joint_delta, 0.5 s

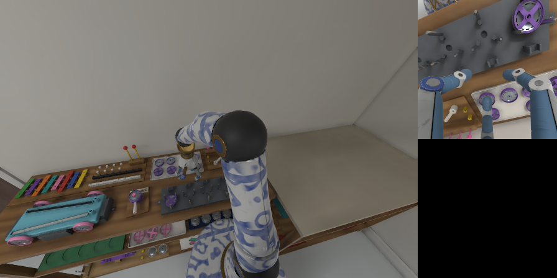R joints -14 19 6 113 -2 49 -20, 442 133 882, -2 1 -100, 76 65 -1, 59, tips 0 -38 147, 32 19 147, -32 18 146. Torso joints 453. Base. Camera 22 132 1485, 73 -17 -66, -22 -98 0

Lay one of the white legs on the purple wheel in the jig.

R538567375403561530686499t500501500i499499500m500500500 B500500500
